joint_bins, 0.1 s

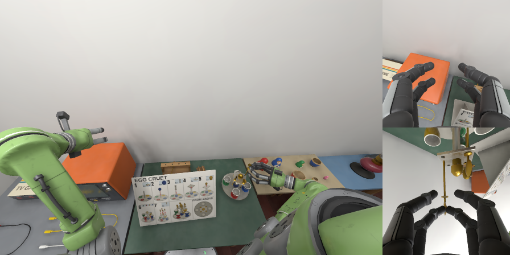R joints 67 -14 54 50 127 -143 -131, 407 -397 1024, 68 67 -31, -70 71 0, 32, tips 18 -24 147, 18 24 146, -18 6 145, -18 -8 146. L joints 21 -26 86 95 59 -133 133, 507 317 1303, 76 12 -64, 15 -99 0, 46, tips 18 31 146, 18 -32 146, -18 -31 147, -18 31 146. Torso joints 823. Base. Camera 113 -14 1674, 72 -11 -69, -16 -99 0

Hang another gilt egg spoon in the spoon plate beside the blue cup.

128 129 126 127 127 129 126 65 128 128 128 128 128 128 128 128 128 128 128 128 128 128 128 128 128 128 128 93 128 128 128 128 128 128 128 128 128 128 128 128 128 128 128 128
